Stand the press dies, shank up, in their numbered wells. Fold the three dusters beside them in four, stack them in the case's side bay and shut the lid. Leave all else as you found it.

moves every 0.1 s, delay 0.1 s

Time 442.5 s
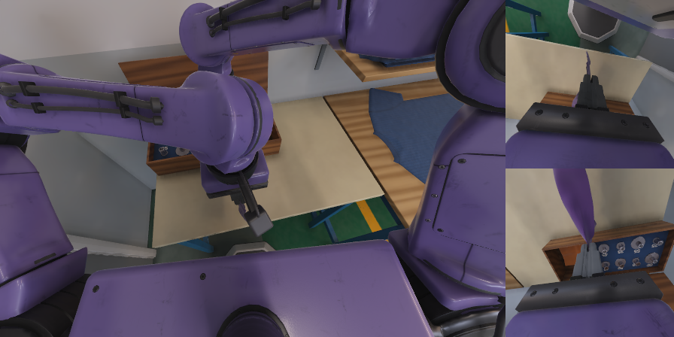C560 R483589335500600500403500478002e545510284 L494585284500600500402500479002e411536293 E494560

hold
hold
hold
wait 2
R501503501 L501503500
R503506502 L503507501
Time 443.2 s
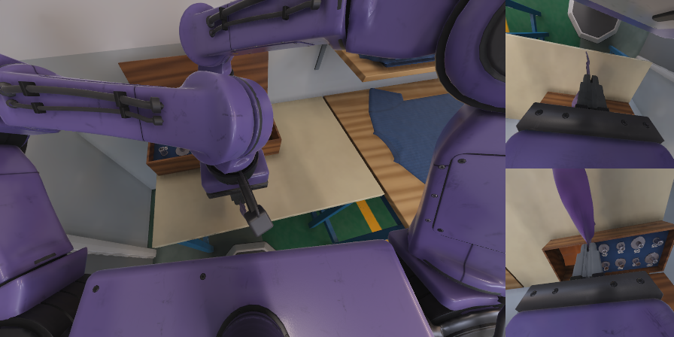C560 R483589335500600500403500478002e545510284 L494585284500600500402500479002e411536293 E494560

R505513504 L506513502
R508517506500501500500 L509518503
R511520507 L512521504
R515519507 L515521504e515512512
R518518506 L518519505e518511512
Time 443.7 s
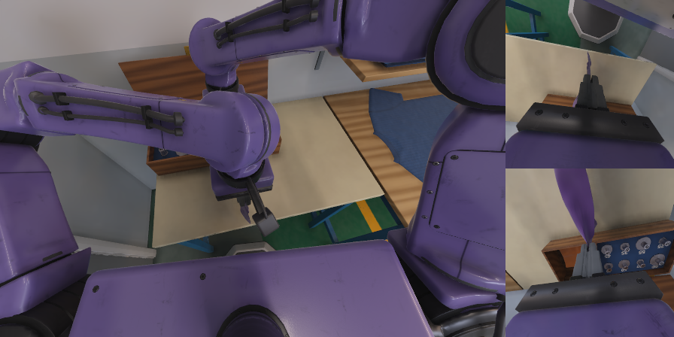C560 R485595337500600500402500478002e546511286 L497591285500600499402500479002e414538295 E494560

R520516505 L520516504e520510511
R522515505 L522514505e521508510
R523514505 L522514505e522508509
R522514505 L523514505e522508509
R522514505 L522515505e522508508
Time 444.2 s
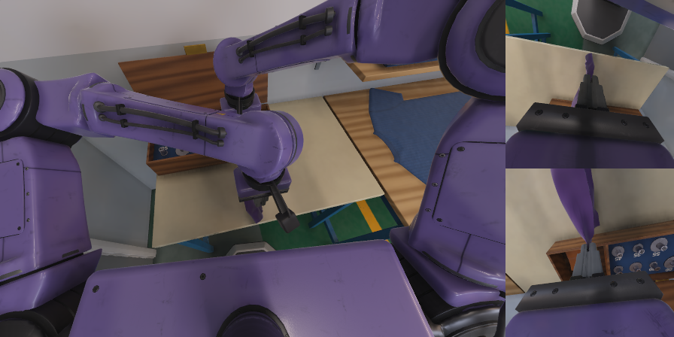C560 R494602339500600500402500479002e550511288 L506598287500600499402500479002e423542300 E494560

R521515504 L521515505e521508507
R521515505 L521516505501500499500e520509506
R520516504 L520516504e520510505
R520517504 L520517504e520511505
R520518504 L519517504e521511504
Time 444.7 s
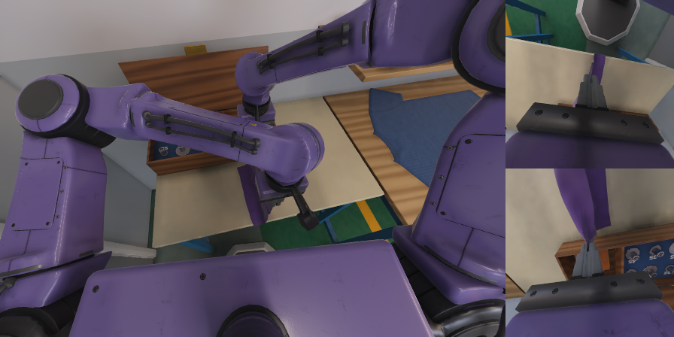C560 R504609342500600500402500479002e555512290 L516605289500600500402500479002e433547304 E494560

R520518504 L519518504e520512504
R519518504501500500500 L519518504e519512503
R519518504502500500500 L519518504e519513503
R518519504503500500500 L518519504e519512502
R518519504503500500500 L518519503e518513502
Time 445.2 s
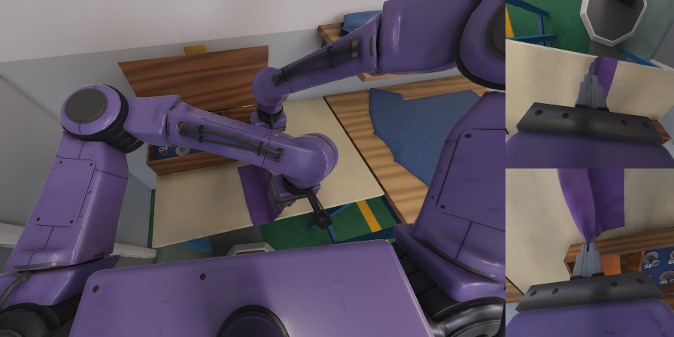C560 R512617343500600500402500478002e559513292 L524613291500600500402500479002e442552305 E494560

R517520504503500500500 L517519504e517513501
R517519504504500501500 L517519504e516515501
R516518503 L516518504
R514515503503500501500 L514516503
R510512502 L510512502
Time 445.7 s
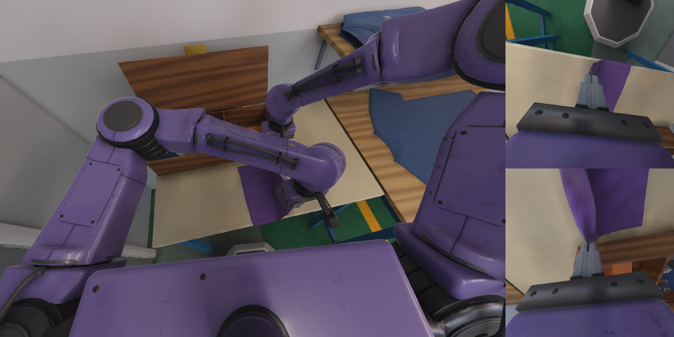C560 R521626345499600506402500478002e561515294 L532622293500600500402500479002e450558306 E494560

R507508502502500500500 L507508501
L503504501
L501502500
hold
hold
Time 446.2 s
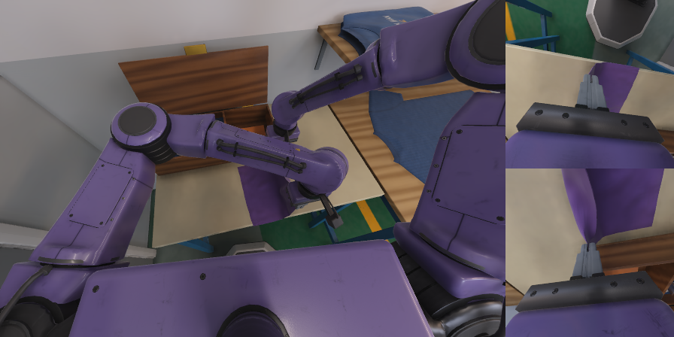C560 R524630346499600508402500478002e561516295 L535626293501600500402501479002e453560306 E494560

hold
R498501499 L498501499
R494502498 L495503499
R489505497501500501500 L490506498
R485506497502500501500 L486509497
R483508496503501501500 L484511496e486507503
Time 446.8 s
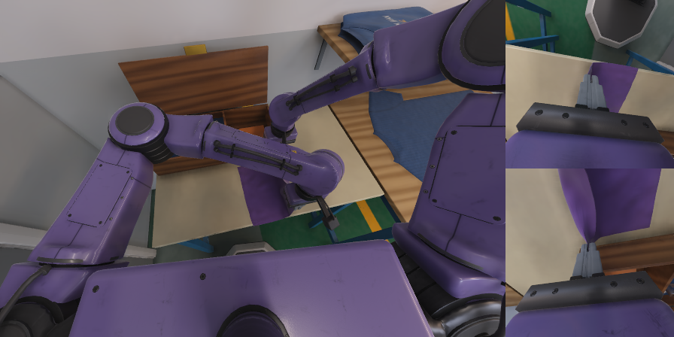C560 R521631345498600509402500478002e560516295 L533628293500600500402501479002e451560306 E494560

R483508496 L484513496
R484510496502500500500 L484514496
R485510497502500501500 L484514496500500501500
R486511496502500501500 L485514497
R486511496 L485514496e489507501
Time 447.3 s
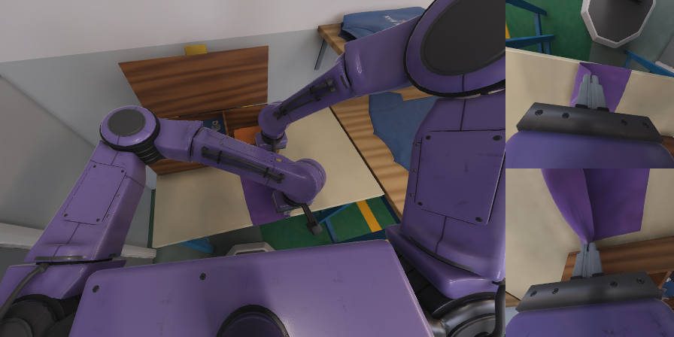C560 R514635344497599512402500479002e552517296 L526634291500600500402500479002e445563307 E494560

R486512496501500500500 L484514496e488508501
R485512497501500500500 L484514496e488510501
R485512496 L485514497
R484513496 L485515496
R485513496501500501500 L485514496
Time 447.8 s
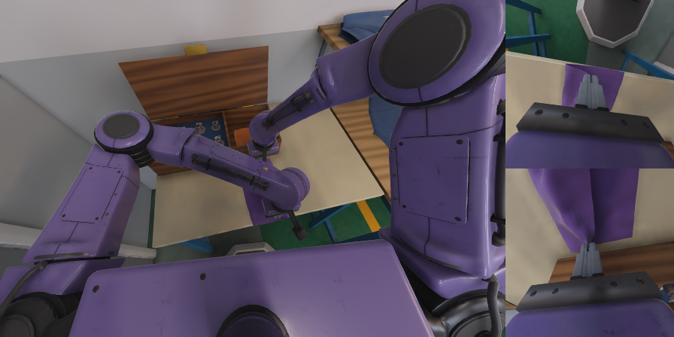C560 R508641342497599513402500478002e545520297 L519640290500600500402500479002e440567308 E494560

R485512496 L485514495
R487512496 L487513496
R489511497 L489512497e491508500
R492510498 L492509498e492507501
R495507499 L494507499e495505500
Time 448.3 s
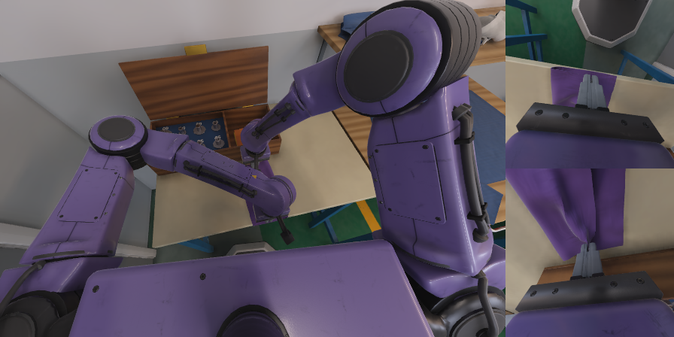C560 R501646340497599514402500478002e538523298 L513646288500600500402500479002e435569308 E494560

Le496502500
hold
R500500500
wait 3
R500503500 L500502499
R500505500 L500503499500499500500
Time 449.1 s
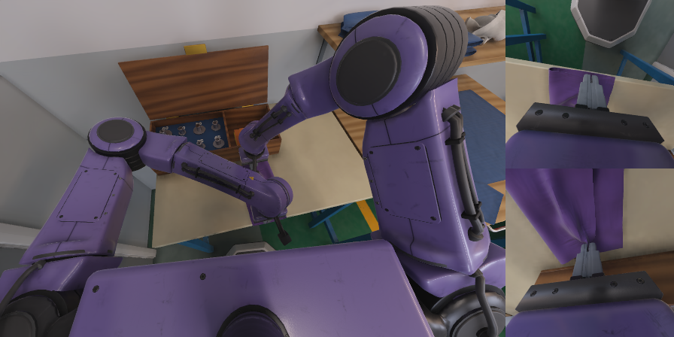C560 R500648340496599514402500478002e536525298 L512647288500600500402500479002e434570307 E494560

R500506500
R500505500500500499512 L500502500500500500512
R497503499 L498502500
R495501498500500500508 L495502499500500500512
R493501498 L494500498
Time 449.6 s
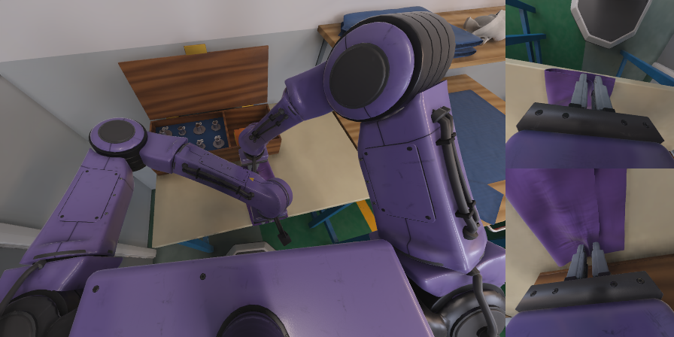C560 R500650340497599514402500478014e535526298 L512648288500600500402500478014e434571307 E494560

R494501498501500500508 L494500498500500500508
R494501498 L495500498
R495501498500500500508 L494500499500500500508
R495501498 L494499499
R495501499 L495499499
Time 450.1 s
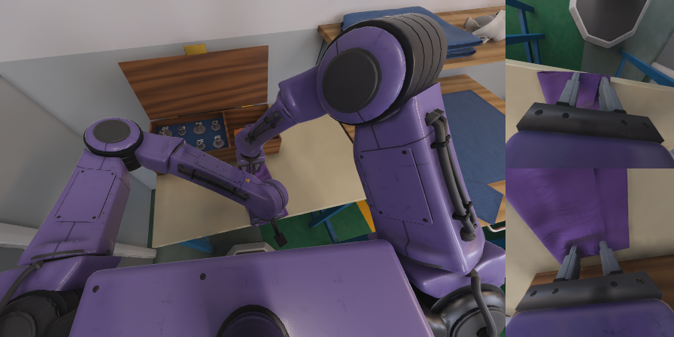C560 R498649340497599515402500478038e533526298 L509649287500600500402500478038e431570307 E494560

R495499499 L496499499
R496497499 L497498499
R500491498500498500500e507495500 L497493500500501500500e494499499
R503485497499497499500 L496487502500503500503
R507479496499495499500 L495481503500505500500
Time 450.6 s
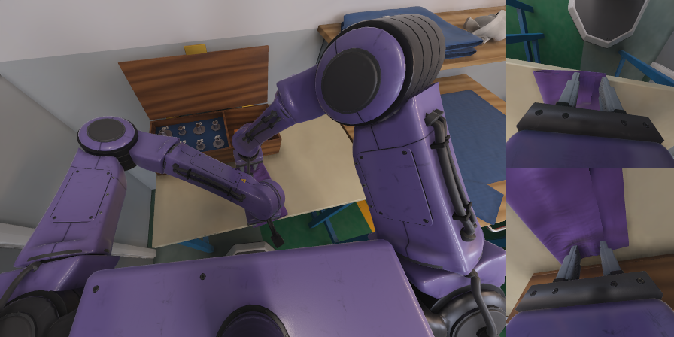C560 R496648339497599514402500478038e533526297 L507647286500600500402500478038e430569307 E494560

R507477496498494499503 L494479504500506500500
R506480496498495499500 L495481503500505500500
R505484498499496499500 L496486502500504500500e495494498
R503492498499498499500 L497492502e495498499
R501496500
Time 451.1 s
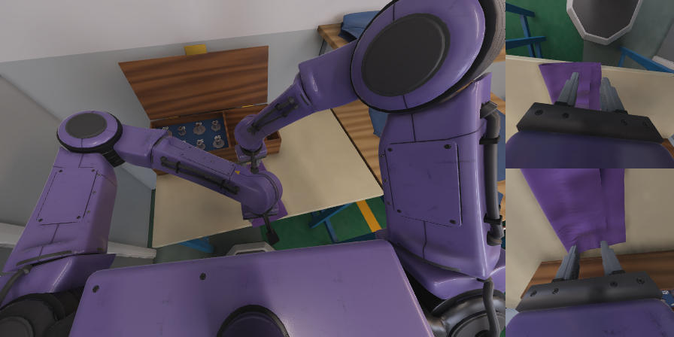C560 R499640337497599512404501471041e540520296 L505639288500600500401500486041e425565306 E494560

R500499500
hold
hold
R502499499500497500500 L499499500500502500500
R504498499500494500500 L498499501500504500500
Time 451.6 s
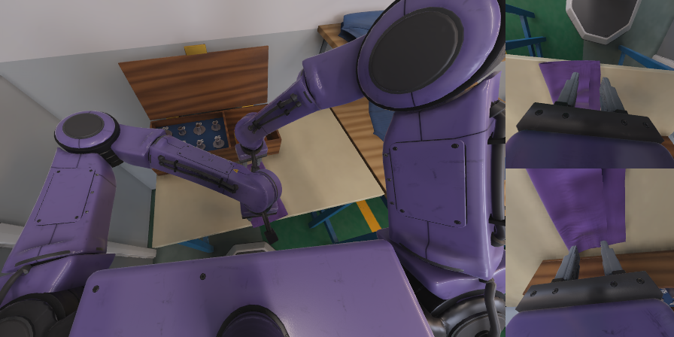C560 R499639337498599512405501470041e541520296 L505639288500600500401500487041e425565306 E494560

R507497498500489501500 L495498503500508499500
R510496497500484501503 L493497504501511498503
R513496496501481501500 L492496504501513498500e483506497
R513495496501480501500e527497504 L492496504502514498500e484507496
R513495496500479501500e530499504 L491496504502515498500
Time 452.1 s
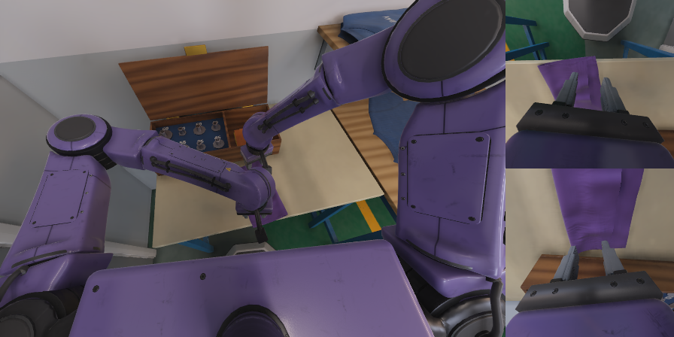C560 R503638336494599511413501450044e547519296 L502638289503600501400503502044e420567305 E494560

R513495496500479501500e532503503 L491496504502515497503
R514494497500479501500e530501503 L491495504501515498500
R513495495500479500504e529502503 L492496505501514498500
R512496494500479500500 L492497505501514498500
R511497494500480501506 L493497506501514497503
